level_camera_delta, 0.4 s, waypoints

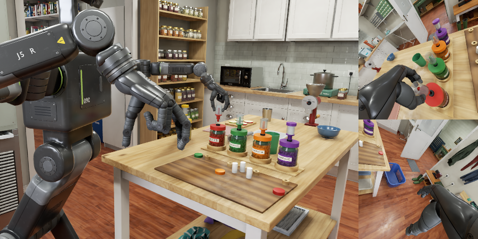R -44 164 546, 0 100 0, 100 0 0, 91, tips 15 -6 124, 24 100 125, 6 100 125, -10 41 66, -21 39 60. L 211 262 1471, 0 100 -1, -100 0 7, 27, tips 15 -24 124, 24 -66 125, 6 -66 125, -10 -43 56, -22 -42 51. Base. Camera 480, 1 21 98, 100 -3 0

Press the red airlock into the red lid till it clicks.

R500500500500500500501t500500500i500500500m500501500r500500500l500500500 L501500498500500500485t502476493i498510497m500512495r500500500l500500500 B500500500
